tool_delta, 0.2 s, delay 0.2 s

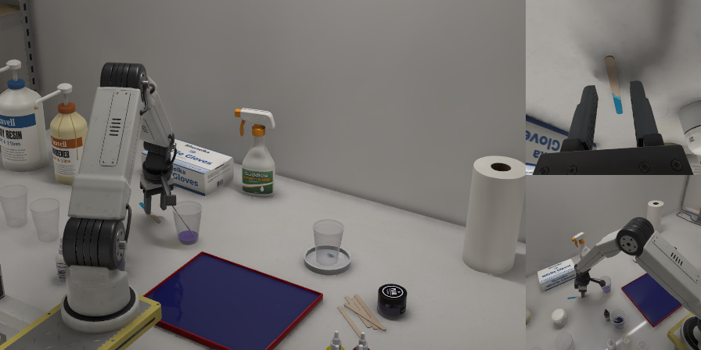R -248 998 1818, -11 98 19, -86 0 -51, 30. Camera 1035, 0 45 89, 100 -1 0

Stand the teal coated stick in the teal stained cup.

R506500520501513500500
